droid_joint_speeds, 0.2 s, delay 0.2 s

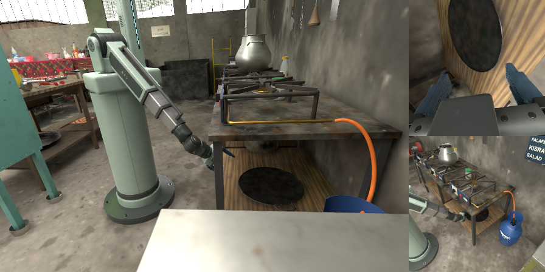R joints -16 47 78 80 75 -37 -23, 580 283 410, 30 69 -66, -21 -63 -75, 94. Camera 1225 -344 954, -73 56 -39, 63 77 -6

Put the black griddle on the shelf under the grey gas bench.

done
